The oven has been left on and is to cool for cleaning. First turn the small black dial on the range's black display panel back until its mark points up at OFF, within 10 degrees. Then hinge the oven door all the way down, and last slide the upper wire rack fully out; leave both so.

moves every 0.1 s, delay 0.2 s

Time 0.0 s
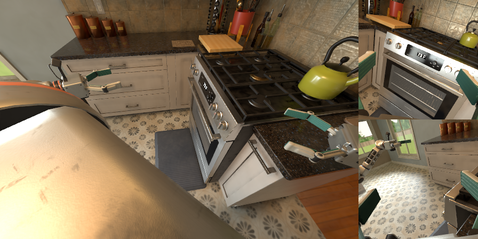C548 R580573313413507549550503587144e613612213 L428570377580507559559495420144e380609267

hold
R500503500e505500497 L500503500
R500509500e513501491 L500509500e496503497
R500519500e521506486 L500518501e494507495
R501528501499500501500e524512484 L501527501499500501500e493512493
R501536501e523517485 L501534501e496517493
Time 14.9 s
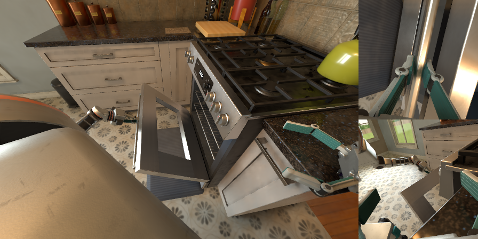C548 R566569295414514548549501587144e626598187 L425669402572560535561421510017e379604299

L486489493
L478483489
L475480488
L481484491
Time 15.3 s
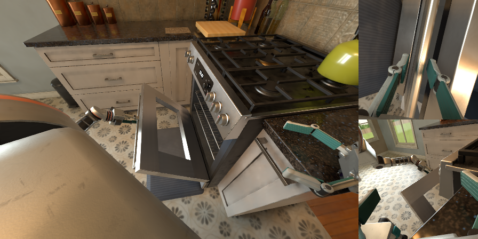C548 R566569294414514549549501587144e626597187 L423667401573559535559420510036e378603297

L490491495
hold
hold
hold
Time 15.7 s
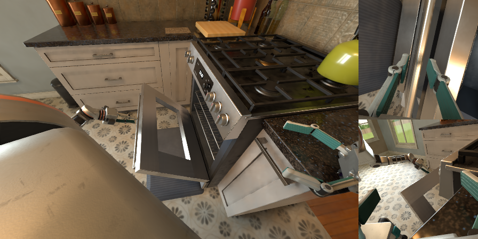C548 R566569295414514549549501587144e626598187 L417662398573558535559420509036e373600294

hold
L501481500501500506464
L503463500502500512500e480481488
L511449501504500518500
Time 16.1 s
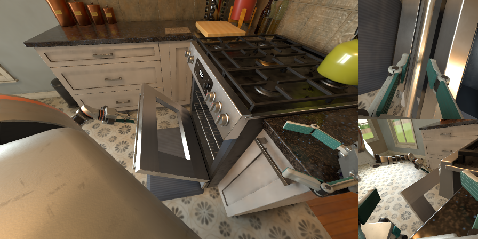C548 R566569295414514549549501587144e626598187 L416662397573558535559420509036e373600294

L522450502505500522500
L533457504505501524500
L540464505504502525500
L545473506503502525500
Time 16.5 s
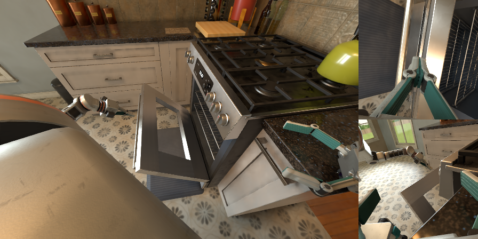C548 R566569295414514549549501587144e626598188 L420647398560570538574433507000e366593291

L547482506502502524500
L544492506502502522500e509466553
L538499506502502520500
L532506505501502518500
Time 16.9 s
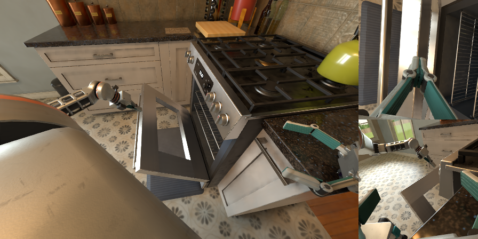C548 R566569295414514549549501587144e626598187 L435639400539583539590456503000e362580302

L526516505500502518500e527498539
L522526504500503518500e532515531
L511533501500502514500
L499534499
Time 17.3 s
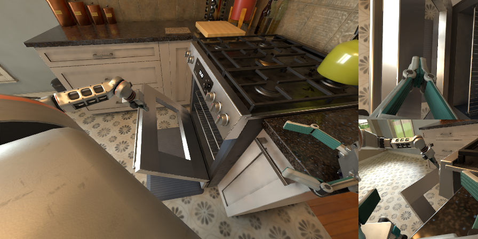C548 R566569295414514549549501587144e626598187 L445641402521589539597477500000e368572319

L483535497
L470537495501500502500
L460547493500500503500
L455555492500500503500
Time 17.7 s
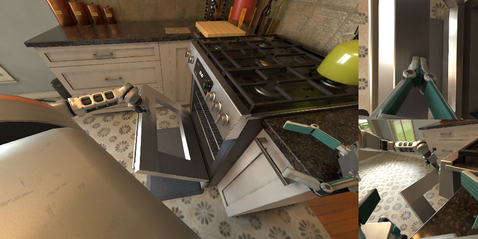C548 R566569295414514548549500587144e626598188 L444651402513591540599486499000e373578322

L454558491500500503500
L454561491501500503500
L456563491
L458564492501499503500
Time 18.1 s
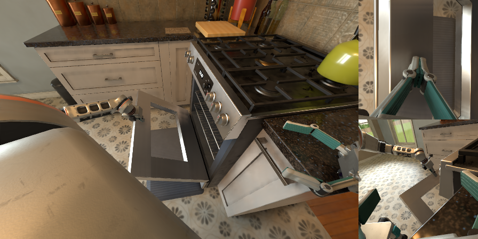C548 R566569295414514548549501587144e626597188 L430667400511591540599489498000e369580316

L461565492500499503500
L464567493500499504500
L467569493500499504500
L470570494501499504500
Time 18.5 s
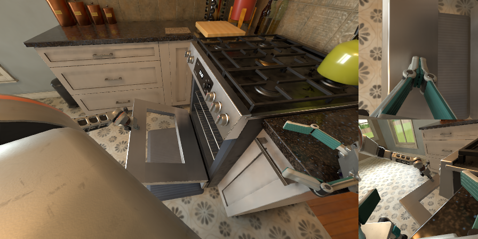C548 R566569295414514548549501587144e626597187 L417687397509590542600491499000e370588309

L474571494
L478571495501500503500
L482566495501500503500
L486559496501500503500
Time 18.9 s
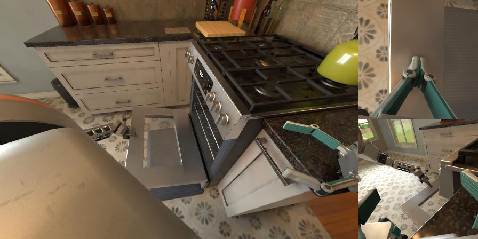C548 R566569295414514548549501587144e626597187 L408710396506590542600494499000e377599305

L490547497501499503500
L493537498
L496523499
hold
